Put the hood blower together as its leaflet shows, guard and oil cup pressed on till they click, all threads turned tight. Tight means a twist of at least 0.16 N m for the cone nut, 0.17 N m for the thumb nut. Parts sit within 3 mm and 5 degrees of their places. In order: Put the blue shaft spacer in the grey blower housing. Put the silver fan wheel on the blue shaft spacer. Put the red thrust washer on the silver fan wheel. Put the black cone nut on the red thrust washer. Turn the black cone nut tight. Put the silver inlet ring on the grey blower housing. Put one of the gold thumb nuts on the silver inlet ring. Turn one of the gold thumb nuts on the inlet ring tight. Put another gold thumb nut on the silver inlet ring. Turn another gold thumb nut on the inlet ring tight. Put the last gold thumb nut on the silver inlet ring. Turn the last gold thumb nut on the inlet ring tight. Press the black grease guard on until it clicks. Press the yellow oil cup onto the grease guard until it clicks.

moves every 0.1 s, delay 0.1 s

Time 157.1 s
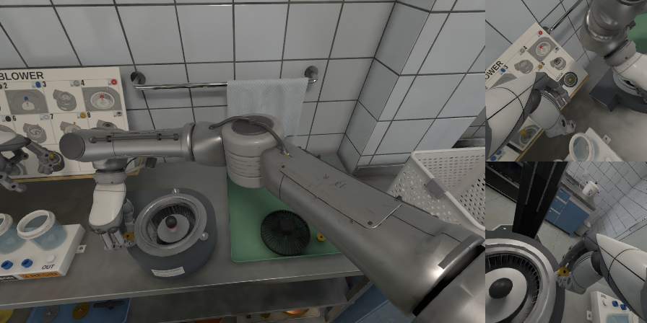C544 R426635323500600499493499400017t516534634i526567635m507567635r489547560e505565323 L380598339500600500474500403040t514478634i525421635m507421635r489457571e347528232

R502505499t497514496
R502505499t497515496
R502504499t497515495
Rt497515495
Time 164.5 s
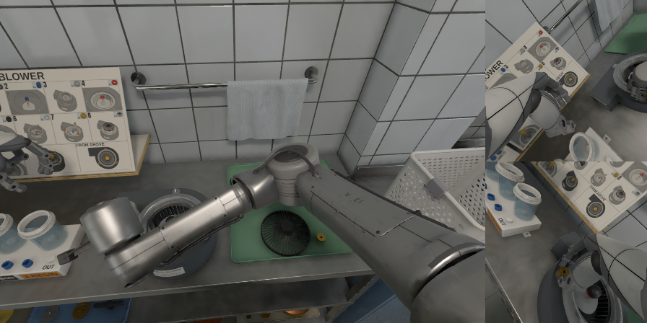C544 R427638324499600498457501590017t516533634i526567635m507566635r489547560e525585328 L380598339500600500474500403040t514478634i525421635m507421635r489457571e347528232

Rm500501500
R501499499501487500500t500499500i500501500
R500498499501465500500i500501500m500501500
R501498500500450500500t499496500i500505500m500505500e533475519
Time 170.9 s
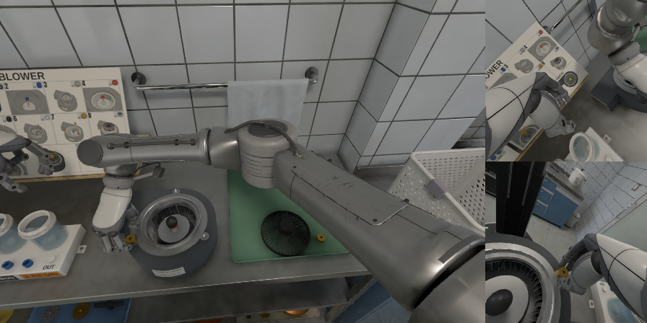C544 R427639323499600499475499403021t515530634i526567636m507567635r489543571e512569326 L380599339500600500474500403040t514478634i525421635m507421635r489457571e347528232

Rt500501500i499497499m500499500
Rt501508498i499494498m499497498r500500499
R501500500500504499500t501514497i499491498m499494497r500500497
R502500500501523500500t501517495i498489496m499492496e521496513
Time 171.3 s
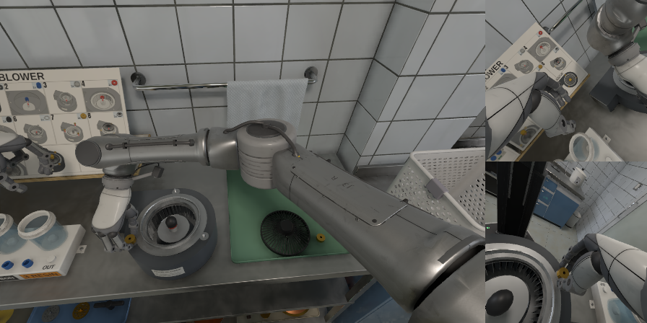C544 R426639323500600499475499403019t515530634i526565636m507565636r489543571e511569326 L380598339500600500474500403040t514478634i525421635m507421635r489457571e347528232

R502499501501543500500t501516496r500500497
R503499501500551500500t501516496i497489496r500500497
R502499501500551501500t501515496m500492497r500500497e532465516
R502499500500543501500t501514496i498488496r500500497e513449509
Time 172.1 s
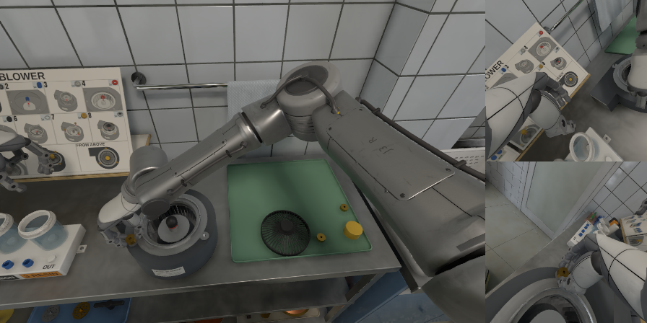C544 R427639324502600499402501478016t516532634i527565636m506565635r490544563e530551336 L380598339500600500474500403040t514478634i525421635m507421635r489457571e347528232

R503500499501548501500t500515496r500501498
R502500499501553501500t500514496
R502500499501555500500t500514496r499502499e481540486
R502500498501555500500t500514496
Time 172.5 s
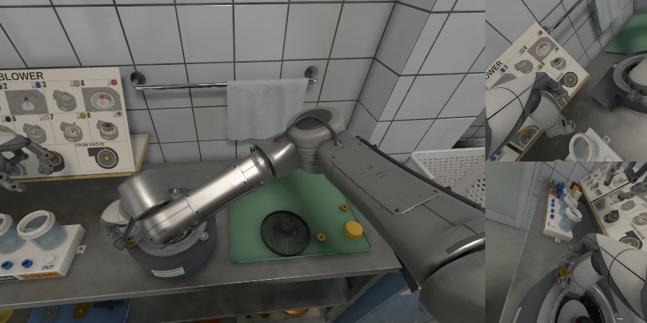C544 R426639323500600499410501543016t516533634i527565636m506565635r489545561e535572335 L380598339500600500474500403040t514478634i525421635m507421635r489457571e347528232

R502499498501553499500t500511497i497489497m500493497r500501500e462524480
R502499498501534499500t500504499i499496499m500497499r501499500
R502499498t500500499i500501500m500501500
Rt500499500
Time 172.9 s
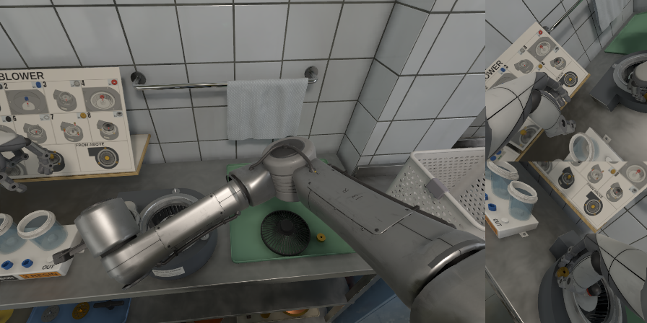C544 R427639323499600499459501591017t516532634i527565636m506565635r489546560e524582328 L380598339500600500474500403040t514478634i525421635m507421635r489457571e347528232

R502499499501497500500i500501500m500501500
R501498499501479500500t500499500
R501498499500458500500t500498500i499502500m500502500e528480516
R501497499500447500500t499495500i499506499m500507499r500499503
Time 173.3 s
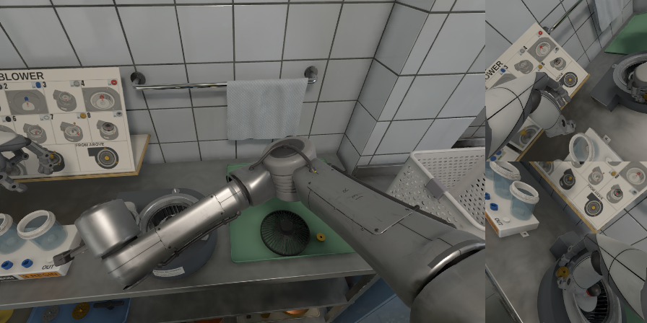C544 R427638323500600500449500586020t515531634i527568637m506567636r490545560e526581330 L380598339500600500474500403040t514478634i525421635m507421635r489457571e347528232

R501497499500445501500t499496500i499507499m500508499r500499506
R501498499499446501500t500498500i499504499r500498508e513458512
R501498499498448501500t500501500m500501500
R500497500498456501500r500500505
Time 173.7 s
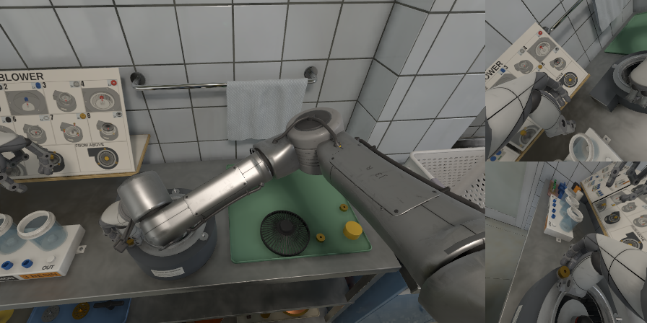C544 R426639323502600500403501523032t515527634i526574636m506575635r490544566e535567336 L380598339500600500474500403040t514478634i525421635m507421635r489457571e346528232

R500496502499467502500e475449495 Le499503501
R500496502500473501500e485484496 Le499503501
R500497500500473501500t500499501e498527499
R501499498500466500500e498556497
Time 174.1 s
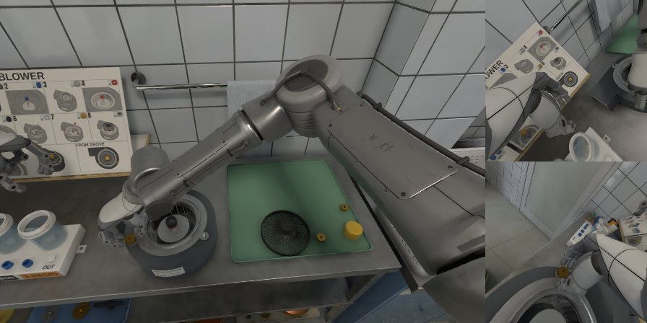C544 R427638324500600500405501468029t515529634i526574635m506574635r490544571e529548336 L380598339500600500474500403040t514478634i525421635m507421635r489457571e347528232

R502500499500458499500
R502500498499451499500t500501500i500497500m501498500
R500501497499447500500t500503500i500495500m501496500e447517474
R500500496499458500500i500495500e449499476
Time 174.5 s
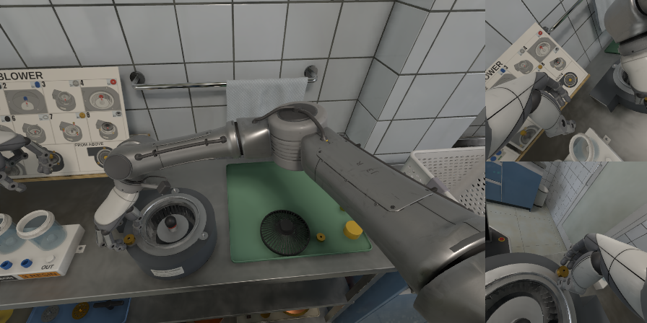C544 R426638324500600501432501426027t515531634i526574635m506574635r490544571e522566332 L380598339500600500474500403040t514478634i525421635m507421635r489457571e346528232

R501499497500479499500i500495500m500496500e469494485
Rt500499500i500495500m500496500
R502499499500499499500i500495500m500496501
Ri500500499m500496501
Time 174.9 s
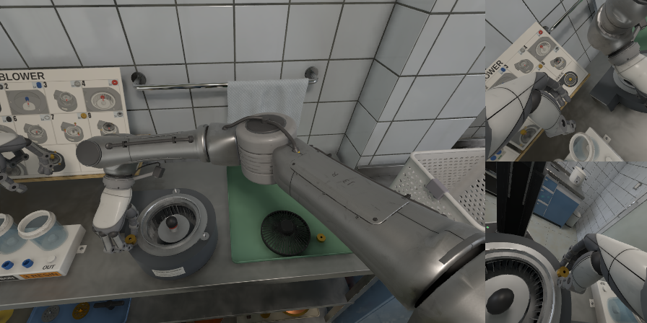C544 R427639323500600500475499403021t515531634i526568636m507569635r490544571e511566327 L380599339500600500474500403040t514478634i525421635m507421635r489457571e347528232

R501499499t500504499i499497499m500500499
Rt501512498i499495499m499498498r500500498
R502499499501512500500t501514496i499493498m499496497r499500497
R502499500501534500500t501513497e534493519
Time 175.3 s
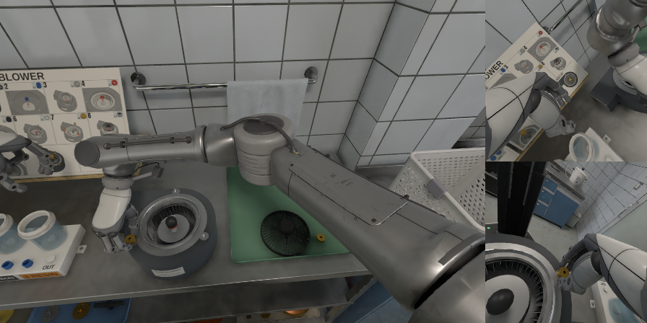C544 R426639323500600499475499403020t515531634i526567635m507567635r490544571e510567326 L380598339500600500474500403040t514478634i525421635m507421635r489457571e347528232

R502499499500548500500t501513496i499492497m500495498r500500497
R502499500500549501500t501514496i498490497m500494498r500500497e534471517
R501499499500543501500t501516495m500493498r500500497
R501498498500531502500t501516495i498489497r500501497e504457502
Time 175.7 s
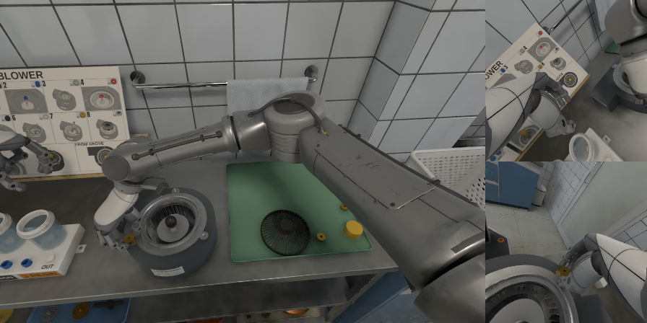C544 R426639323502600500424501435017t516533634i526567635m507567634r489544567e524558334 L380598339500600500474500403040t514478634i525421635m507421635r489457571e347528232

R501498498500518502500t501516495i498489497r500501497e495466498
R501499499500513501500t501517495r500501497e488470494
R501499499500512501500t501515496i498491497m500495498r500501497
R501498501501512501500t500512497i498493498m500497499e484472490
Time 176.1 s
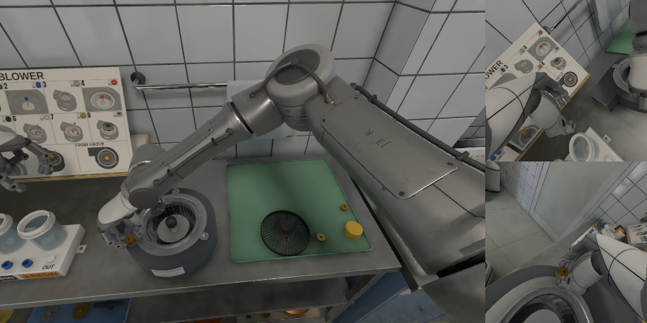C544 R426639323500600500407500464017t516533634i526566636m507566635r489545563e523541333 L380598339500600500474500403040t514478634i525421635m507421635r489457571e347528232

R502498500501511500500t500512497r500501498e491484494
R503500497499510500500t500513496i498492497e508510505
R503500497499511500500t501515496i498491497m500495498
R503499498500513500500t501518495i498490497m500494498
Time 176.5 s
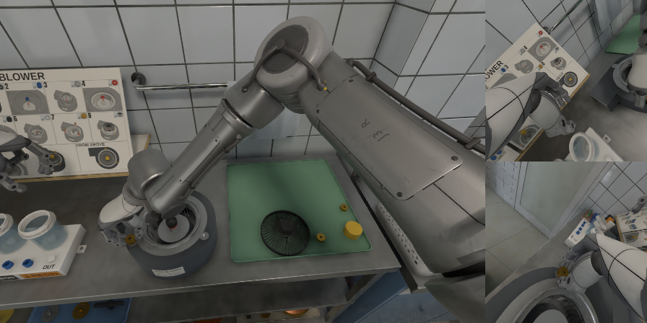C544 R426639324501600500402501478018t516532634i526567636m507566635r489546560e522536332 L380598339500600500474500403040t514478634i525421635m507421635r489457571e347528232

R502500497500525500500t501517495i498489497m500494497
R502500497500542500500t501516495m500493497e523566506
R502499499501552500500t501516495
R502499499501555500500t500516495i498488496e487544491
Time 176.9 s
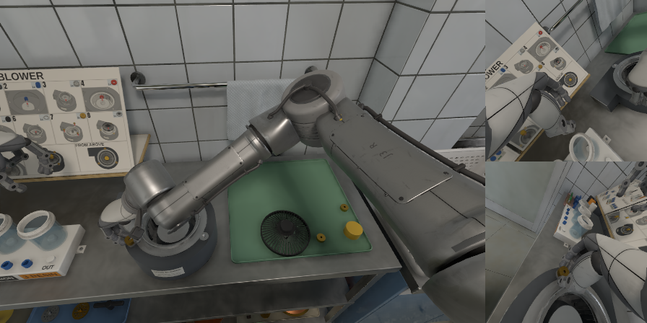C544 R427639323501600499402501520017t516533634i526567636m507567635r489546560e533557336 L380598339500600500474500403040t514478634i525421635m507421635r489457571e347528231

R501499498501556500500t500516495e472528487
R501499498501555500500t500516495e462515484
R501499498501538499500t500516495e472519485
R501499498501516499500t500517495e489529488
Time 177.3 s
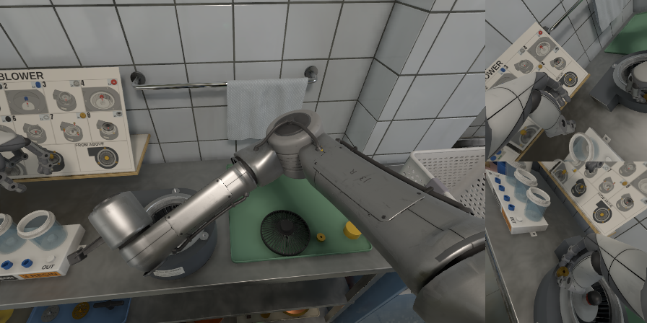C544 R427639323499600498440501580017t516533634i526567636m507566635r489546560e524570332 L380598339500600500474500403040t514478634i525421635m507421635r489457571e347528232

R502499498501504499500t500517495e500534490
Rt500517495e502535489
Rt500511497i498493498m499496499e501530489
Rt500503500i500498500m500499500
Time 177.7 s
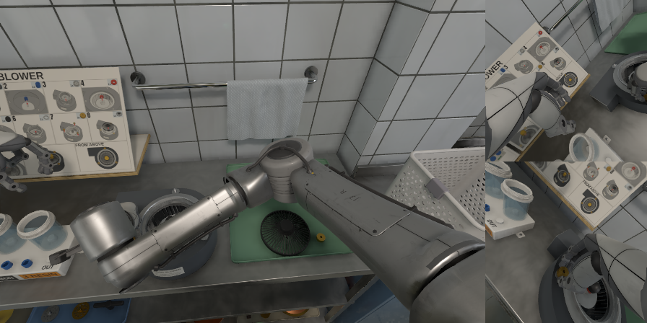C544 R427639323499600499461500592017t516533634i526566636m507566635r489546560e523584327 L380598339500600500474500403040t514478634i525421635m507421635r489457571e347528232

R501499499500499499500t500499500i500501500m500501500e499497501
R501499499e499494502
R501498499500492500500t500499499i500501499m500501499e505494504
R501498499500472500500t500499500
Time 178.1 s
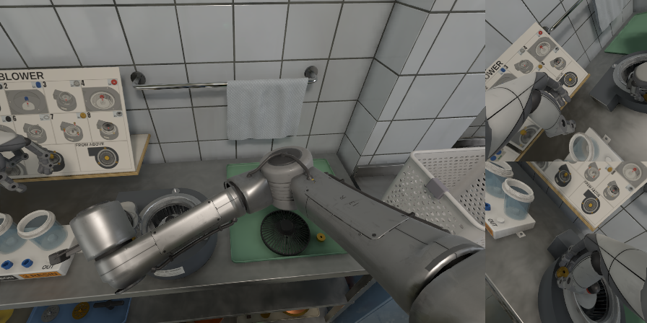C544 R427638324500600500460500592020t515531635i527568636m507567635r489546560e523586327 L380598339500600500474500403040t514478634i525421635m507421635r489457571e347528232

R502498499500454500500t499496500i500503500m500504500e532478519
R502498500499447501500t499496500i499506500m500506500r500498504
R502497500499446501500t500498500m500506501r500499506
R502498500499446501500m500502501r500499506e513463512
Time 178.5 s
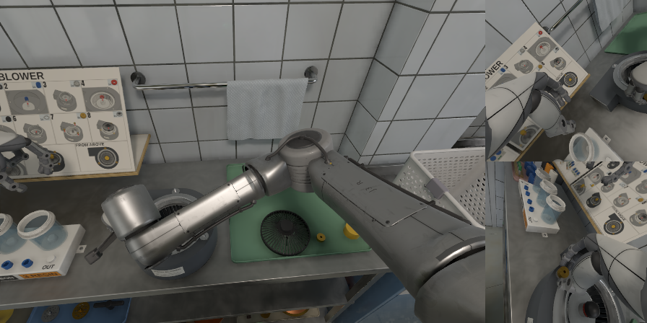C544 R426638323501600500416501555027t515528634i526571636m507572635r489546561e533578333 L380598339500600500474500403040t514478634i525421635m507421635r489457571e347528232

R501498499499449501500r500499506
R500497500499457501500m500499500r500499505e484449503
R500497502499464501500i500499500r500499504
R500497501499467501500e484498496
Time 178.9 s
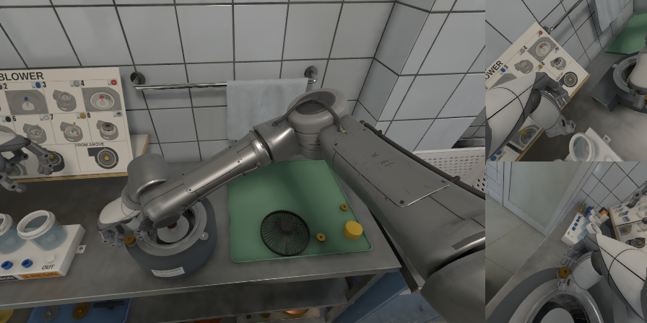C544 R427639323501600501401501490029t515528634i526574635m507574636r489544568e534559336 L380598339500600500474500403040t514478634i525421635m507421635r489457571e347528232

R501498500499463500500e489538493
R502500498499456500500
R502501498499451500500t500502500i500497500m500496500
R501501497499448499500t500502501i500495500m500495500e445508475
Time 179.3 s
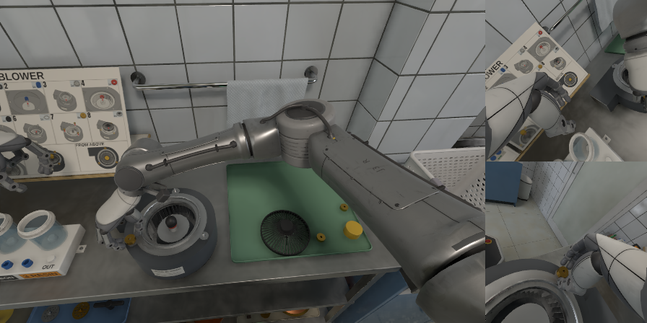C544 R426638324500600501426501432026t515531634i526573635m507573635r489543571e527566334 L380598339500600500474500403040t514478634i525421635m507421635r489457571e347528232

R501500496499458499500t500503501i500495500m500495500e448497476
R500498497499479499500t501504500i500495500m500499500e470497484
R502498498t500500499i500495500m500501500
R503498498500498500500t500503499i500499500m500499500
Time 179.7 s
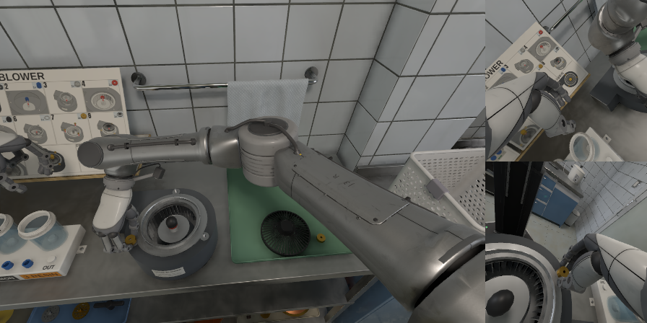C544 R427639323500600500474500403021t515531635i526568636m507568635r489543571e512568327 L380599339500600500474500403040t514478634i525421635m507421635r489457571e347528232

R502499499500499500500t501510498i499497499m500496499r500500499
R501499499t502516496i499494497m499493497r500500497
Rt501514497i499494498
R501499498500513500500t501514496m500494498r500500497
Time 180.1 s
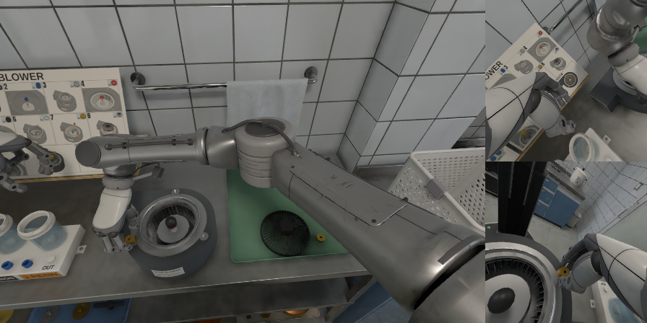C544 R426639323500600499475499403019t516533634i526567636m507568635r489543570e510568326 L380598339500600500474500403040t514478634i525421635m507421635r489457571e347528232

R501499499501535500500t501515496i499493498r500500497e534493519
R502499499501548500500t501516495r500500497
R502499500500551501500t501518495i498492498m499494498r500501497e535471518
R501499499500547501500t501518494i498491497m499492497r500501497e517450510
